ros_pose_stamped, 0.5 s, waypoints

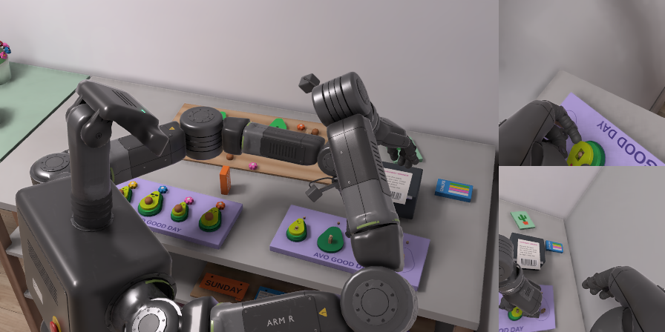R 519 -178 328, 0 0 -100, 100 0 0, 96, tips 15 -12 123, 21 106 124, 4 106 125, -13 107 122, -28 104 102. L 584 -125 34, 0 0 -100, -23 97 0, 15, tips 17 -26 107, 17 -67 108, 6 -45 62, -10 -42 56, -22 -42 51. Base. Camera -122 -769 1034, 42 65 -63, 83 -56 -3
right_pose: {position: {x: 0.5190, y: -0.1783, z: 0.3276}, orientation: {x: -0.707, y: -0.707, z: 0.001, w: 0.001}}
right_gripper: {position: 0.0960}
right_thumb: {thumb_x: 0.0149, thumb_y: -0.0120, thumb_z: 0.1231}
right_index: {index_x: 0.0211, index_y: 0.1056, index_z: 0.1242}
right_middle: {middle_x: 0.0039, middle_y: 0.1063, middle_z: 0.1253}
right_ring: {ring_x: -0.0126, ring_y: 0.1067, ring_z: 0.1216}
right_little: {little_x: -0.0282, little_y: 0.1044, little_z: 0.1022}
left_pose: {position: {x: 0.5836, y: -0.1248, z: 0.0343}, orientation: {x: 0.114, y: -0.993, z: 0.000, w: 0.001}}
left_gripper: {position: 0.0154}
left_thumb: {thumb_x: 0.0171, thumb_y: -0.0256, thumb_z: 0.1067}
left_index: {index_x: 0.0175, index_y: -0.0667, index_z: 0.1080}
left_middle: {middle_x: 0.0062, middle_y: -0.0452, middle_z: 0.0625}
left_ring: {ring_x: -0.0100, ring_y: -0.0422, ring_z: 0.0560}
left_little: {little_x: -0.0217, little_y: -0.0415, little_z: 0.0506}
base: {forward: 0.0000, left: 0.0000, turn_left: 0.000}

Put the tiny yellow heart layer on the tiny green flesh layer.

right_pose: {position: {x: 0.5191, y: -0.1785, z: 0.3275}, orientation: {x: -0.707, y: -0.707, z: 0.001, w: 0.001}}
left_pose: {position: {x: 0.5834, y: -0.1246, z: 0.0286}, orientation: {x: 0.114, y: -0.993, z: -0.001, w: 0.000}}
left_gripper: {position: 0.0182}
left_thumb: {thumb_x: 0.0173, thumb_y: -0.0230, thumb_z: 0.1067}
left_index: {index_x: 0.0175, index_y: -0.0677, index_z: 0.1080}
left_middle: {middle_x: 0.0063, middle_y: -0.0444, middle_z: 0.0630}
left_ring: {ring_x: -0.0099, ring_y: -0.0415, ring_z: 0.0560}
left_little: {little_x: -0.0213, little_y: -0.0416, little_z: 0.0506}
